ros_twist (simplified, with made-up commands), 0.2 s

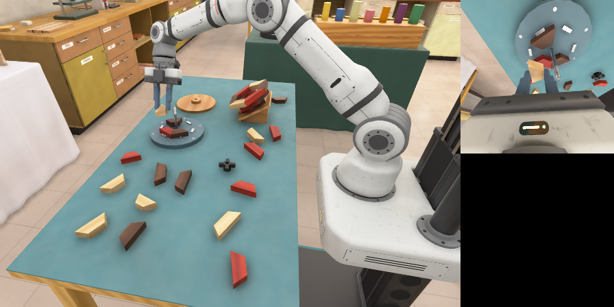R 693 -136 102, -1 43 -90, -100 -1 1, 27. Base. Camera 313 629 513, 16 -79 -59, -98 -19 0

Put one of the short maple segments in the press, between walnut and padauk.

twist: {linear: {x: -0.002, y: -0.003, z: -0.105}, angular: {x: 0.00, y: 0.00, z: 0.00}}
gripper: {position: 0.001}
cmd_vel: {linear: {x: 0.000, y: 0.000}, angular: {z: 0.00}}
